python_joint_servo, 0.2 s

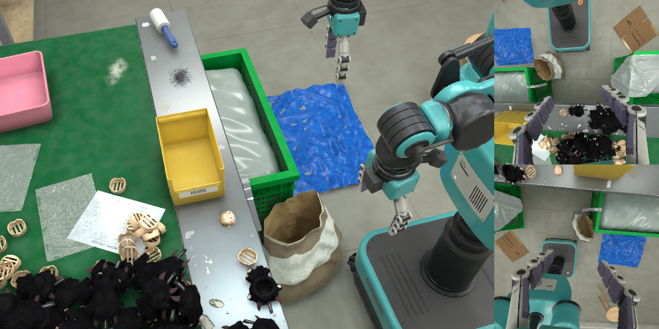R joints 3 2 98 0 90 5, 467 -202 370, -1 -1 -100, -14 -99 1, 87. L joints 3 15 103 7 96 7, 517 176 333, -10 -13 -99, -17 98 -11, 92. Torso joints 124. Camera 896 653 1132, -15 -62 -77, -97 26 -1
right.servo_j([0.051, 0.038, 1.715, -0.006, 1.575, 0.088])
right.gripper.move(0.087)
left.servo_j([0.059, 0.263, 1.804, 0.121, 1.672, 0.117])
left.gripper.move(0.092)
torso.move(0.124)

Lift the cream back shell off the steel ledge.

right.servo_j([-0.030, 0.176, 1.822, 0.001, 1.569, 0.281])
right.gripper.move(0.077)
left.servo_j([0.116, 0.396, 1.837, 0.238, 1.756, 0.226])
left.gripper.move(0.084)
